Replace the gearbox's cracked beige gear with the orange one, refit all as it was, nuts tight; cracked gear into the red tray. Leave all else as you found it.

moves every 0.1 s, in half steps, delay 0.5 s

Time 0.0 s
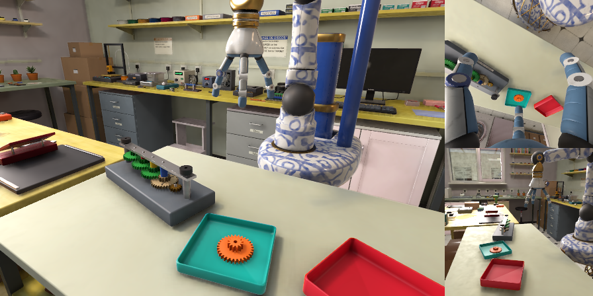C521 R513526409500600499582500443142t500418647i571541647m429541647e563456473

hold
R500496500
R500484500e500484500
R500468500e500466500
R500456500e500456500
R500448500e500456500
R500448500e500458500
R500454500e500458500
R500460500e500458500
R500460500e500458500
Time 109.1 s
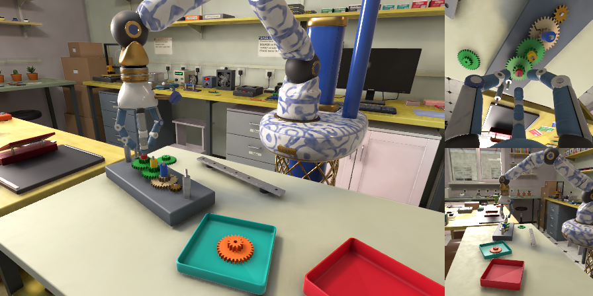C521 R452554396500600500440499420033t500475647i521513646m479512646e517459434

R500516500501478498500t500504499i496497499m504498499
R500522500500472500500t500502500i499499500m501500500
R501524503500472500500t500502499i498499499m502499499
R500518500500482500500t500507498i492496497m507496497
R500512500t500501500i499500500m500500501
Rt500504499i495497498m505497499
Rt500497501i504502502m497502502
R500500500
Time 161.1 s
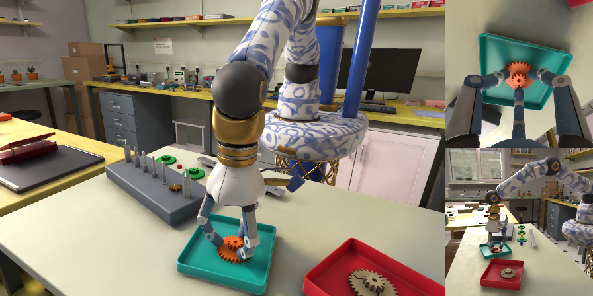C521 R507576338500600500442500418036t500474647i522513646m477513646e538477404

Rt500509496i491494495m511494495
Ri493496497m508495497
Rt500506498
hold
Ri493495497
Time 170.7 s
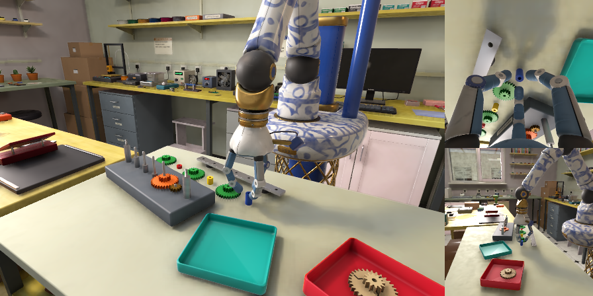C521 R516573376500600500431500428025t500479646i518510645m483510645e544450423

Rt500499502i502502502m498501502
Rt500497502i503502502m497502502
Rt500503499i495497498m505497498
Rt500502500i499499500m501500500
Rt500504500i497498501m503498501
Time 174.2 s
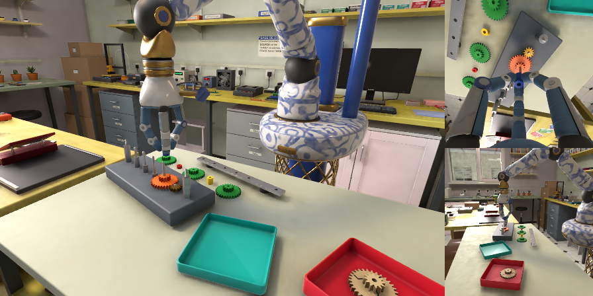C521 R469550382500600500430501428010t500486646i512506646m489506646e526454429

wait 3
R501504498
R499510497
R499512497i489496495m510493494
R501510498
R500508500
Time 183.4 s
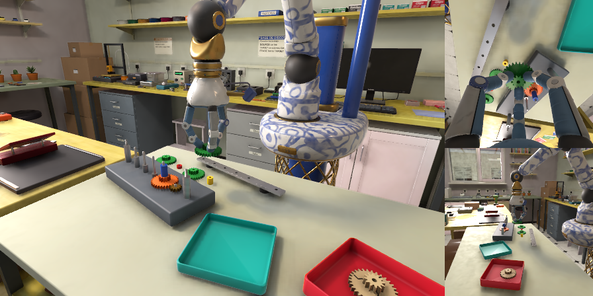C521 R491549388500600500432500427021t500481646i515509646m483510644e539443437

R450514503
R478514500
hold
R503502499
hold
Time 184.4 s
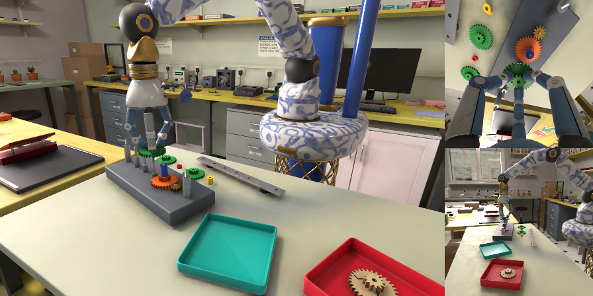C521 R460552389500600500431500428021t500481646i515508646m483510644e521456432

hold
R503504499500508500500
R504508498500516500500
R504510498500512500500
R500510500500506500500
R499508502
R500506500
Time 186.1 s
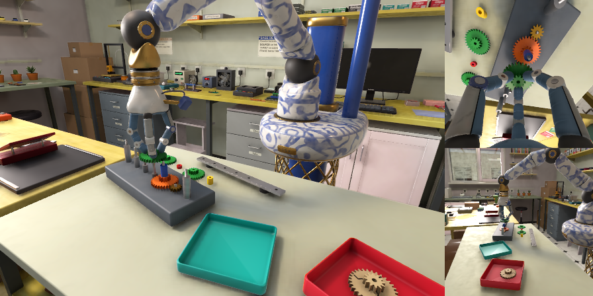C521 R461555389500600500425500434021t500481646i516508646m483509645e521457431

R500514500
R500512500t501511495m505497498
hold
Rt501510496
hold
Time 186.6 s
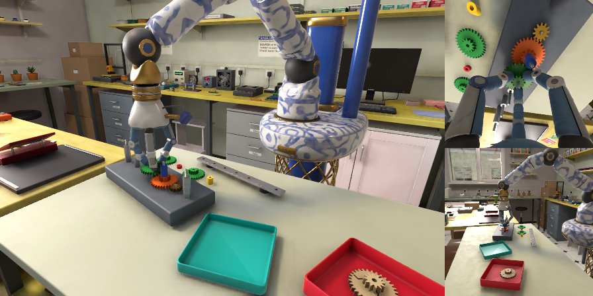C521 R460563389500600500425500434021t500481646i516508646m482509645e519460429

hold
Rt500505498i495495497m502498499
Rt500500499i499500500m501500500
Rt500499500i501500500m499501500
Rt500499500i502500500m498501500
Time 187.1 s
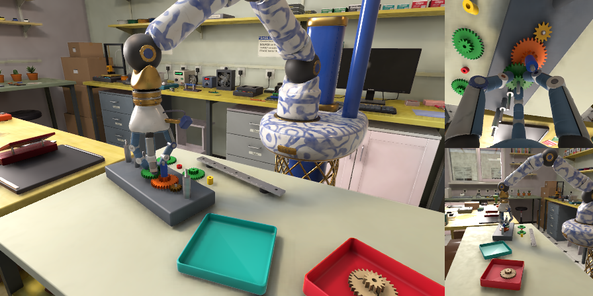C521 R460565389500600500425500434021t500481646i516508646m482509645e518461428

Rt500498500i502500500m498501500
Ri503501500m498501500
Rt500498500m499500500
Rm501499500
R500490500i501500500
R500474500
R500458500t500499500i502502500m500501500
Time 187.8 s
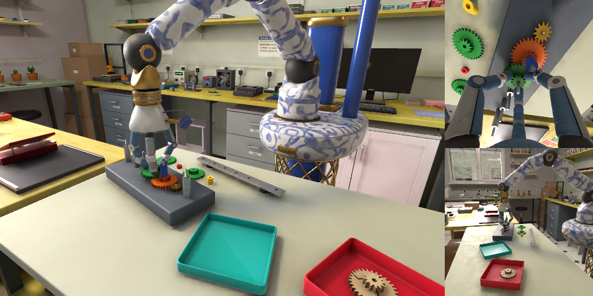C521 R460565389500600500425500434026t500479646i517509646m480511645e518461428

R500444500m499501501
R508442503t500498500m498502501
R517446506
R542460513500498500500i501501501
R576478523500496500500
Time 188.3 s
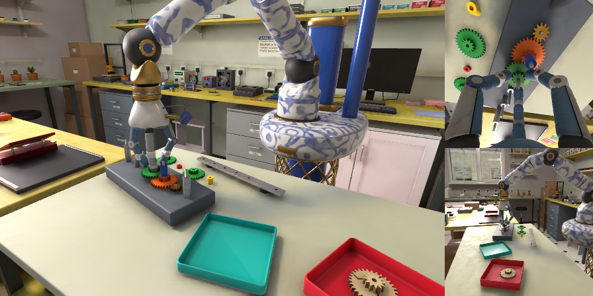C521 R461561389500600500425500434028t500477646i519510646m481510645e519460429

R599496528500494500500
R604514531
R591540528503496499500
R571568522501494498500
R548584514501494498500
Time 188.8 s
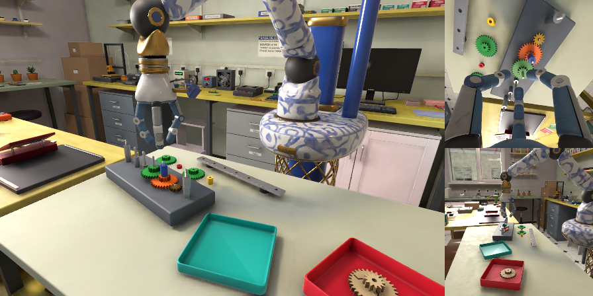C521 R467549391500600500426499433033t500475646i521512647m479512646e525452433

R523584508501496498500
R509566504
R502538501
R501516503
hold
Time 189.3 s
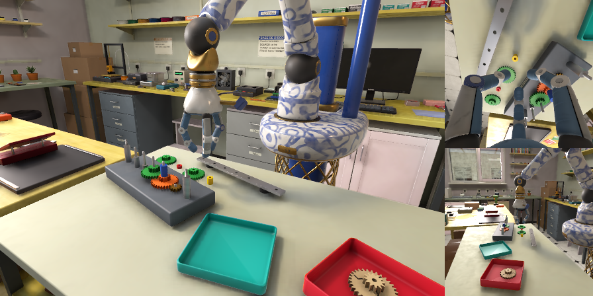C521 R490559398499600500429499430033t500475646i522512647m479512646e537443439

R500500500
hold
hold
hold
hold
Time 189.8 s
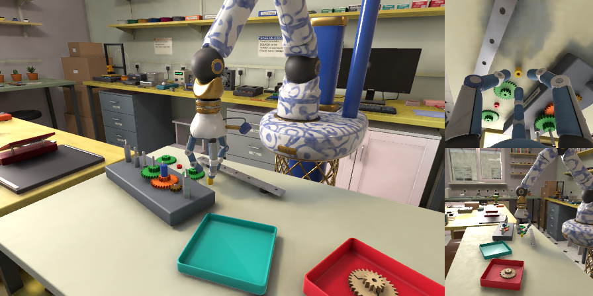C521 R492572399500600500430500429033t500475646i522512647m479512646e533448433

hold
R502512501t500503501i497498500m502499501
R503526502t500502500i494497498m504498499
R502530501t500501500i497499499m501499500
R500528500t500502499i496498499m503498499
R500516500t500507498i492496497m508495497
R502506501t500501500i499499500m501499500
Rt500505498i494497497m506496497
Rt500497501i505503502m496503502
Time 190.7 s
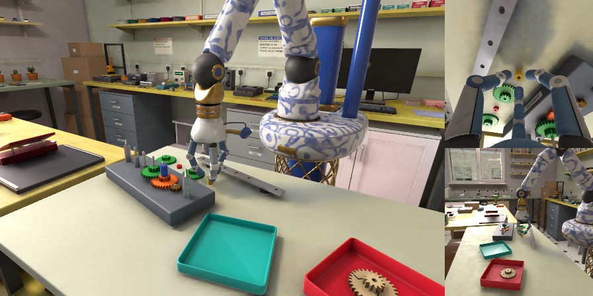C521 R493575399500600500430500429028t500477646i518510646m481511646e532449432

Rt500500501i501501502m499501502
Rt500501502i500500503m500500503
Rt500503501i498498501m503498501
Rt500504500i496497500m505497500
Rt500505500i495497500m505497500
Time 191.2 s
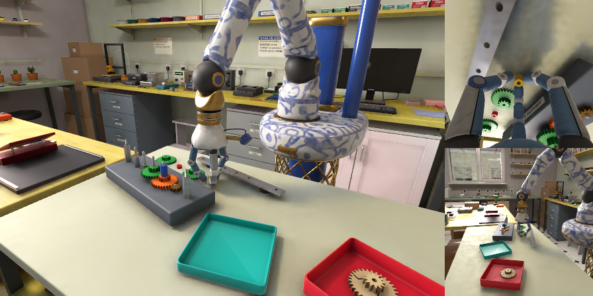C521 R493578399500600500430500429017t500482645i513508644m486508644e530451431

Rt500505500i495497500m505497500
Rt500501500i498499499m502499499
Rt500503498i494497496m506496496
Rt500507496i490494493m510494493
Rt500509495i489494493m512493493
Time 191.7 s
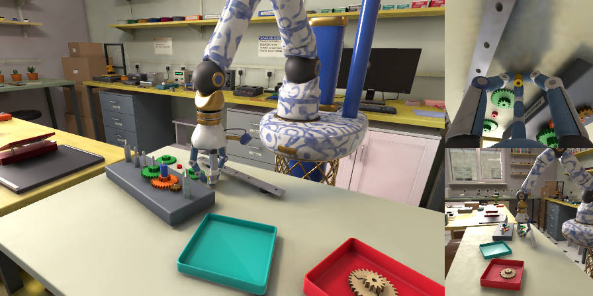C521 R493578399500600500430500429015t500484647i513507647m487507647e530451431

Rm511494494
hold
R500496500
R500484500
R498468499
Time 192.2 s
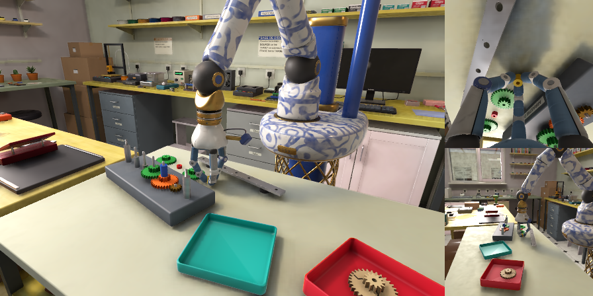C521 R493578399500600500430500429011t500485647i511506646m489506646e530451431

R496442499e527472520
R491418496e535466530
R480406494500498500500e529470533
R463408490
R438430481
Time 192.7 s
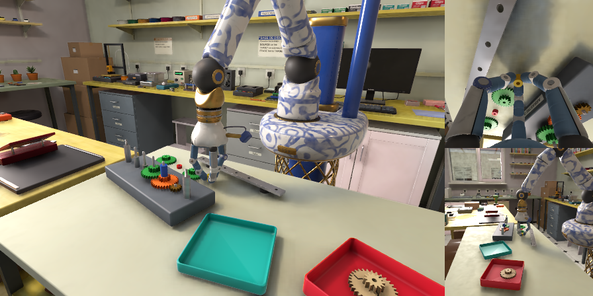C521 R493576399500600500430500429010t500485646i511506646m489506646e531450431

R416454474
R404480471
R401496472
R415510476
R437516480
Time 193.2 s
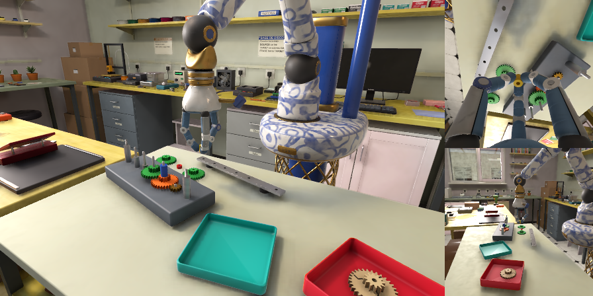C521 R487554397500600499431499428010t500485646i511506646m489506646e537443439

R464516489
R488512497
R497506501
R500502500i490496495
hold
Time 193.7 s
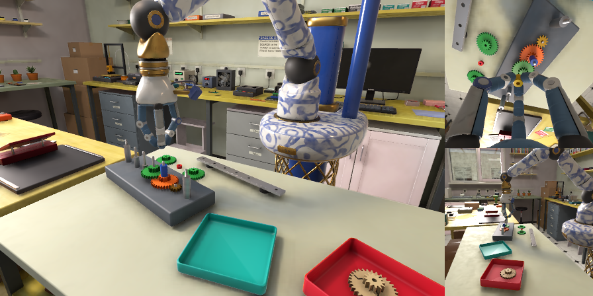C521 R463551390500600500431501428010t500486646i511506646m489506646e525453433

hold
hold
hold
R500500500
hold
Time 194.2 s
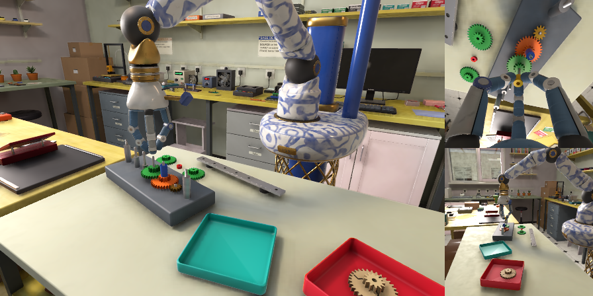C521 R460553389500600500431500428010t500486646i511506646m489506647e521457431

hold
R500504500
R499510497
R499512497
R501510498
R500508500
R500508500
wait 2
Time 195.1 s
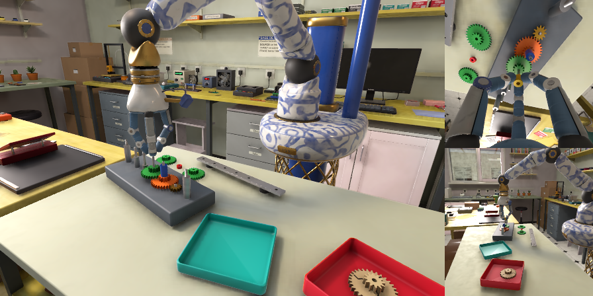C521 R460554389500600500431500428010t500486646i511506646m489506647e521457431

hold
R500508500
R500518500m512494493
R500522500
R500522500
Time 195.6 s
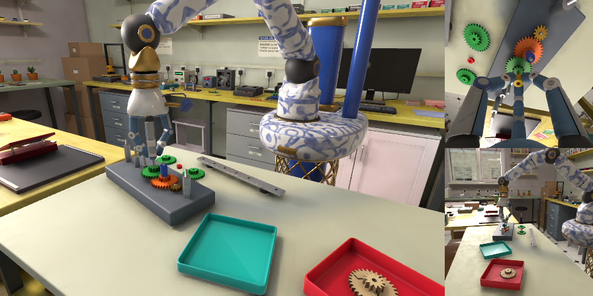C521 R460556389500600500431500428010t500486646i511506646m489506647e520458430

R502520501
R502514501
R500506500
hold
hold
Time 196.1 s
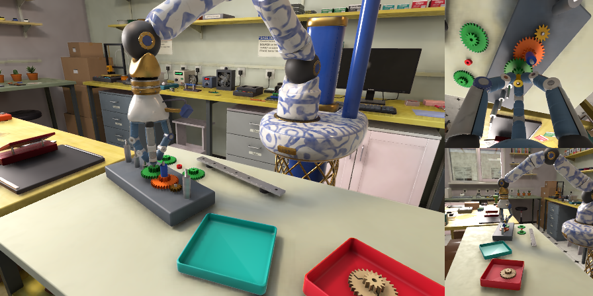C521 R460560389500600500431500428010t500486646i511506646m489506646e519459430

Rt500504499i495498498m506497497
Rt500501500i499500500m500500501
R500500500t500499500i501500500m499500500
Rt500498500i501501500m499501500
Rt500498499i502501499m498501499
Rt500497500i502502500
Rt500491500i509505500m491505500
Ri510506500m490506500
Rt500493500
Ri504502500m496502500
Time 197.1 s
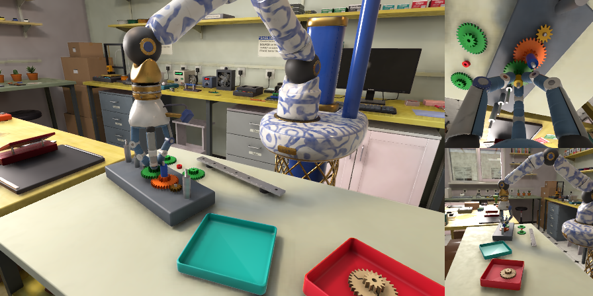C521 R460562389500600500431500428014t500484646i512507647m487507647e519460429

hold
hold
R500492500
R500478500
R500462500
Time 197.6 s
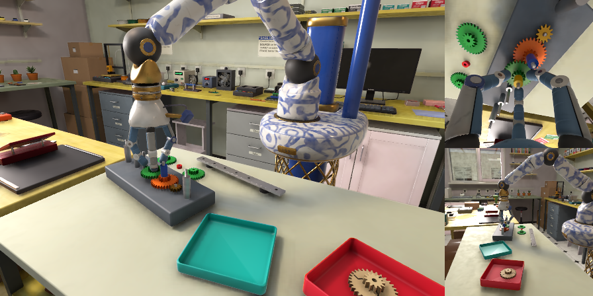C521 R460562389500600500431500428034t500475646i521512646m478513646e519460429

R503450502
R517452518
R544470546
R563488565
R569502573
R564528567
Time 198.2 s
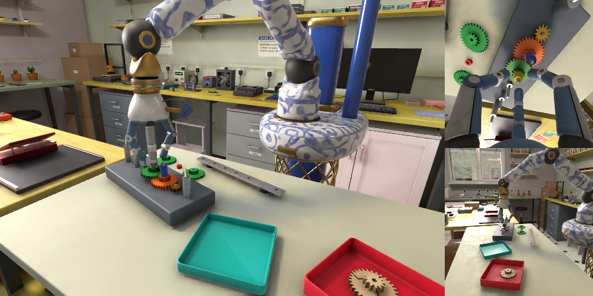C521 R460558389500600500431500428036t500474646i522513646m477513646e520458430

R552558555
R535574537
R520574520
R509558508
R503534502
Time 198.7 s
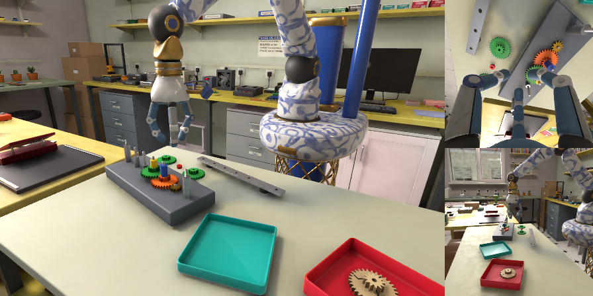C521 R472551401499600499431499428036t500474646i522513646m477513646e530446439

R500514500
hold
hold
R500500500
hold
